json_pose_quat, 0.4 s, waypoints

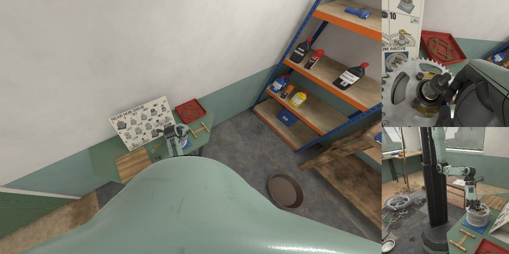R 551 47 141, -7 4 -100, 88 -46 -8, 1, tips 22 40 128, 24 68 131, 8 53 89, -13 49 80. Base. Head -3 58. Camera 99 -4 992, 53 -3 -85, -5 -100 0
{"arm": {"position": [0.551, 0.047, 0.141], "rotation": [0.035, -0.854, -0.518, 0.022], "gripper": 0.001, "thumb": [0.022, 0.040, 0.128], "index": [0.024, 0.068, 0.131], "middle": [0.008, 0.053, 0.089], "ring": [-0.013, 0.049, 0.080]}, "base": [0.000, 0.000, 0.000], "head": [-0.055, 1.013]}

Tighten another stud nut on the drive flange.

{"arm": {"position": [0.550, 0.049, 0.141], "rotation": [0.042, -0.957, -0.285, 0.013], "gripper": 0.000, "thumb": [0.023, 0.050, 0.124], "index": [0.026, 0.060, 0.126], "middle": [0.008, 0.053, 0.083], "ring": [-0.013, 0.049, 0.074]}, "base": [0.000, 0.000, 0.001]}
